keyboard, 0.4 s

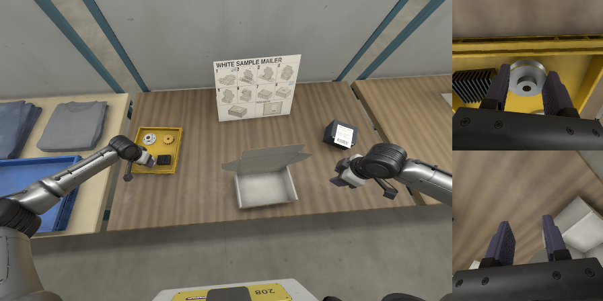R 419 552 138, 1 100 0, -61 0 -79, 40. L -391 694 245, 0 100 0, -97 0 24, 45. Base. Head -4 66. Camera 734, 0 91 41, 100 0 0

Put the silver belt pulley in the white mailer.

L> d1 f3 x40
